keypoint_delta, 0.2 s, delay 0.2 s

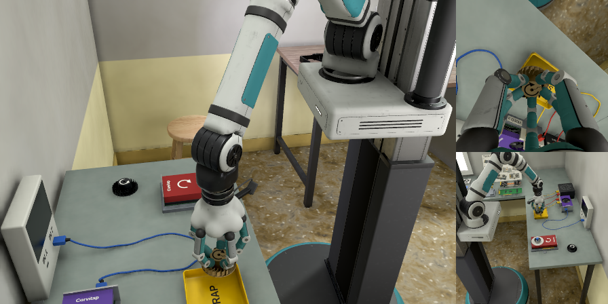R -19 599 591, 0 100 1, -13 1 -99, 28, tips 0 -23 145, 22 -7 146, 13 17 145, -13 18 146, -22 -7 145. Base. Camera 686, 0 52 86, 100 0 0

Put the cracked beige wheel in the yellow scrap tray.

R497519458499500484502500513t500510495i482505490m492489493r510487491l516504492 B500500500
